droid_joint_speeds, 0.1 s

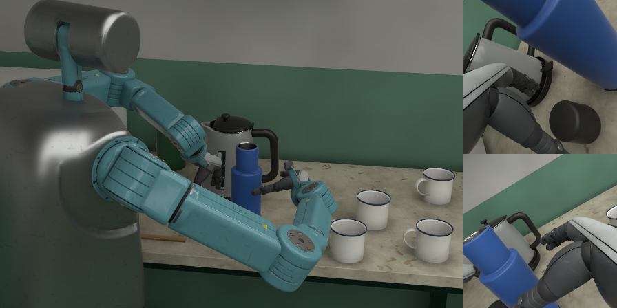R joints 59 39 -62 87 -61 30 -163, 552 -39 178, -25 91 -34, 96 26 -1, 96, tips 15 -12 123, 21 106 124, 4 106 125. L joints 92 25 -100 114 48 -102 103, 473 126 115, -7 20 -98, -95 -31 0, 96, tips 15 12 123, 21 -106 124, 4 -106 125. Torso joints 294. Camera -552 -1293 952, 57 73 -39, 79 -61 2

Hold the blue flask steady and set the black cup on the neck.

[0.00, -0.02, 0.01, -0.03, 0.00, 0.01, -0.01, 0.00, 0.000, 0.000, 0.000, 0.000, 0.000, 0.000, 0.000, 0.000, 0.000, -0.02, 0.00, -0.01, 0.01, -0.02, 0.00, 0.01, 0.00, 0.000, 0.000, 0.000, 0.000, 0.000, 0.000, 0.000, 0.000, 0.000, 0.000]
